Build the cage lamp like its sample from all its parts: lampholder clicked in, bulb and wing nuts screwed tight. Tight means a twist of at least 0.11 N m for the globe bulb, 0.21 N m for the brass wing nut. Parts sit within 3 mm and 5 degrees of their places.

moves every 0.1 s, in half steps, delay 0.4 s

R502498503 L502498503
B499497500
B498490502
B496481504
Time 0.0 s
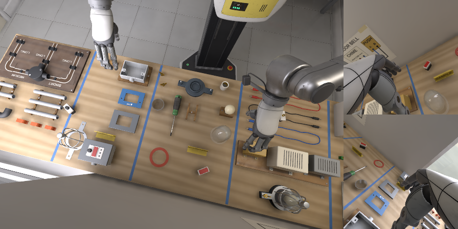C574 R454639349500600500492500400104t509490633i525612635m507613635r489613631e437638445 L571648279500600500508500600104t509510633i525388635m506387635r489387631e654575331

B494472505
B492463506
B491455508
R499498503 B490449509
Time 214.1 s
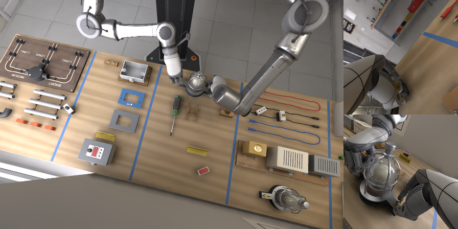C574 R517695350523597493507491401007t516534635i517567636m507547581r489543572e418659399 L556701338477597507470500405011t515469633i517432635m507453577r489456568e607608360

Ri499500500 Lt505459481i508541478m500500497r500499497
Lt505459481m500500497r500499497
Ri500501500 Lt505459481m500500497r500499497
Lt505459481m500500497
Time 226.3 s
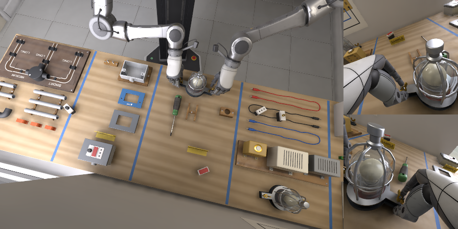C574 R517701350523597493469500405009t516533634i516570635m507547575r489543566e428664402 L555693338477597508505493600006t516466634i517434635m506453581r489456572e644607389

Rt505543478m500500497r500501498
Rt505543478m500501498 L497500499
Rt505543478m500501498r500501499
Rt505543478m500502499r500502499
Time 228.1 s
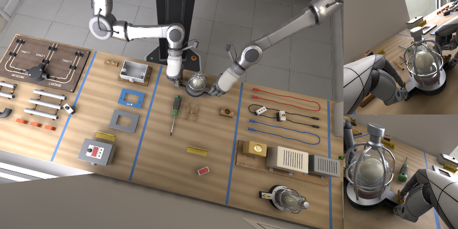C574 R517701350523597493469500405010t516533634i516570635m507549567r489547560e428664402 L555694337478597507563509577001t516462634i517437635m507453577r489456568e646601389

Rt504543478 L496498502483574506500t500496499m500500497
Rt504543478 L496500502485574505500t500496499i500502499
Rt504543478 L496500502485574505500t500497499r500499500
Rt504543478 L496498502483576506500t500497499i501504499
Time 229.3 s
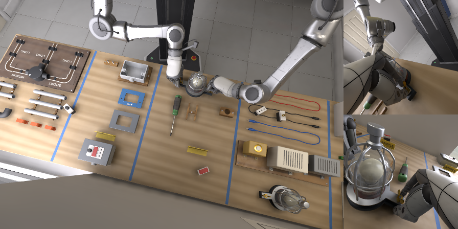C574 R517701350523597493469500405010t516533634i516570635m507549567r489547560e428664402 L555694337476597507568522430001t517461633i517436635m507451569r489454562e621599365

Rt504543479 Lt499499500m500500502r500500501
Rt504543479 L499500503500502500500t499499500i500503499r500500502
Rt504543478 L497500504498510501500t499499500m500500503
Rt504543478 L495500504495520503500t499499500r500501502
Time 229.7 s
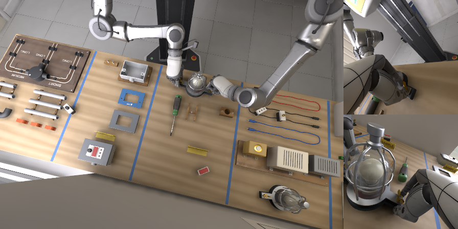C574 R517701350523597493469500405010t516533634i516570635m507549567r489547560e428664402 L555694337477597508555520419001t517462634i517435635m507452570r489455562e618598363

Rt504543478 L495502504490534503500t500489497i502513496m500500502r500501502
Rt504543478 L495502504488546503500t502476490i505525489r500500501
Rt504543478 L495502504488554503500t503469486i507532484m500500498r500499498
Rt503543478 L497502504488556503500t503469485i506532484m500500497
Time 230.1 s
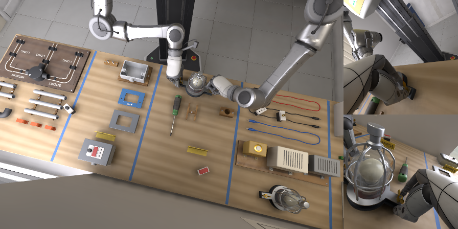C574 R517701350523597493469500405010t516533634i516570635m507549567r489547560e428664402 L555694337477597508549519415002t516462634i517435635m507453573r489455564e617598362

Rt503543478 L497502504487556504500t503468485i506531484m500500497r500499497
Rt503543478 L498502505487554504500t503468484i507532483m500499497r500499498
Rt503543478 L500502504490546503500t503468484i507533483r500499498
Rt503543478 L499502503492538502500t503468485i507531484m500499498
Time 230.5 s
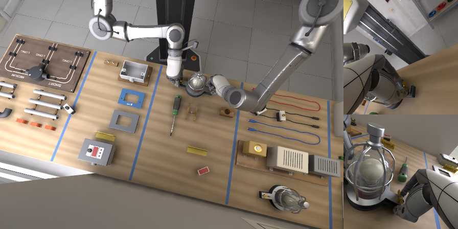C574 R517701350523597493469500405010t516533634i516570635m507549567r489547560e428664402 L555695337477597508515511402000t517460633i517437634m507452572r489455564e610597358

Rt503543478 L500502504494524501500t502470486i506530485r500500499
Rt503543478 L500502504t502472487i506529486r500500499
Rt503543478 Lt502473488m500500499
Rt503543478 L500502504498504501500t501474488i505527487
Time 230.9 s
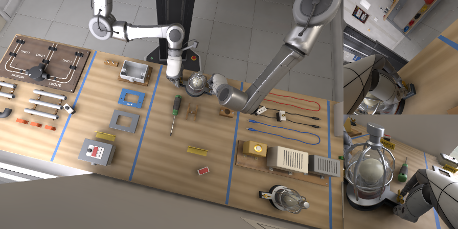C574 R517701350523597493469500405010t516533634i516570635m507549567r489547560e428664402 L555695337477597508483504402000t517459633i517437634m507451569r489453561e604594356

Rt503543478 Lt501475489
Rt502541480i508458478 Lt501476490i505525489
Rt501521493i504478493 L499502503t500488496i502513496
Rt500499500i499500500 Lt500500499i500501500
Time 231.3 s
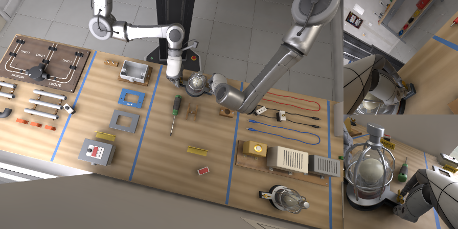C574 R517701350523597493469500405010t516533634i516570635m507549567r489547560e428664402 L555695337477597508479503402000t517459633i517437634m507451568r489454560e604593355

Ri499501500 Lt500501500i500499500
hold
Rt500500499i500501500 Lt500500499i500500499
Rt500499500i500501500 Lt500501500
Rt499495500i500505500m500500501r500499501
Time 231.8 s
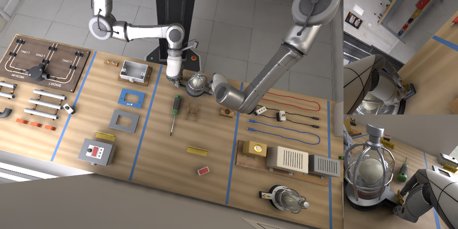C574 R517701350523597493469500405013t515531634i516571635m507549567r489547560e428664402 L555695337477597508479503402001t517461633i517436635m507451568r489454560e604593355

Rt498491500i500509500m500499505r500498505 Lt499503501i500498500m499502513r500503511
Rt498490500i500510500m500498508r500499506 Lt500498500i501503500m499502511r500503510
Rt499491500i501508500m500498508r500499506 Lt500492498i501509498m500501506r500501505
Rt499494500m500500507r500499506 Lt501488496i502513496m500500497r500500497
Rt500499500i500499500m500500505r500498505 Lt501489496r500500497
